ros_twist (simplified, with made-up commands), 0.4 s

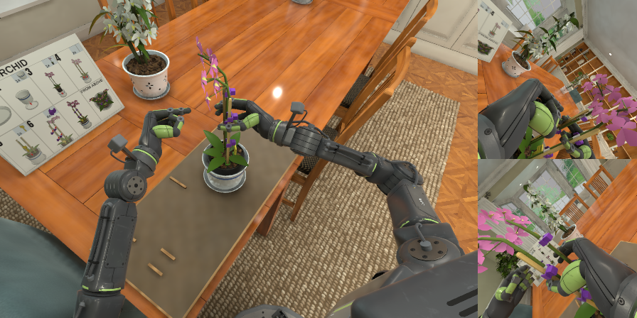R 581 -174 1067, 51 85 -12, 86 -52 1, 45, tips 16 16 124, 24 79 125, 7 73 126, -10 43 56, -22 42 51. L 614 -93 1105, -10 -99 8, -99 10 1, 0, tips 21 -44 80, 18 -47 124, 6 -44 74, -10 -40 66, -22 -38 60. Base. Camera 175 144 1573, 43 -42 -80, -63 -77 7

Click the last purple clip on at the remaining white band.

right_twist: {linear: {x: 0.001, y: 0.002, z: -0.001}, angular: {x: 0.00, y: 0.00, z: 0.00}}
right_gripper: {position: 0.090}
right_thumb: {thumb_x: 0.000, thumb_y: -0.049, thumb_z: 0.001}
right_index: {index_x: -0.002, index_y: 0.054, index_z: 0.000}
right_middle: {middle_x: 0.000, middle_y: 0.066, middle_z: -0.001}
right_ring: {ring_x: 0.000, ring_y: -0.006, ring_z: 0.019}
right_little: {little_x: 0.000, little_y: -0.003, little_z: 0.010}
left_twist: {linear: {x: 0.000, y: 0.000, z: 0.000}, angular: {x: 0.00, y: 0.00, z: 0.00}}
left_gripper: {position: 0.000}
left_thumb: {thumb_x: 0.000, thumb_y: 0.000, thumb_z: 0.000}
left_index: {index_x: 0.000, index_y: 0.000, index_z: 0.000}
left_middle: {middle_x: 0.000, middle_y: 0.000, middle_z: 0.000}
left_ring: {ring_x: 0.000, ring_y: 0.000, ring_z: 0.000}
left_little: {little_x: 0.000, little_y: 0.000, little_z: 0.000}
cmd_vel: {linear: {x: 0.000, y: 0.000}, angular: {z: 0.000}}
